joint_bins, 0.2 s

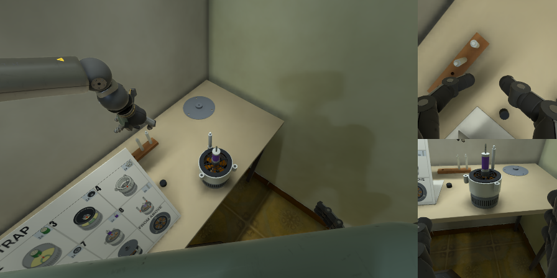R joints -65 -4 53 129 -72 33 86, 180 -277 227, 80 55 -23, 58 -81 10, 126, tips 0 -75 145, 23 74 147, 0 74 147, -23 74 147. L joints 101 37 -119 100 -56 -10 -128, 605 196 206, 30 -4 -95, -15 -99 0, 28, tips 0 23 144, 23 -102 129, 0 -22 146, -23 -98 133. Torso joints 897. Base. Camera 124 -8 775, 57 -6 -82, -11 -99 0

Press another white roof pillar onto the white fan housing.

128 128 128 128 128 128 128 255 128 128 128 128 128 128 128 128 128 128 128 128 119 134 124 114 136 130 119 56 128 128 128 128 128 128 128 128 128 128 128 128 128 128 128 128
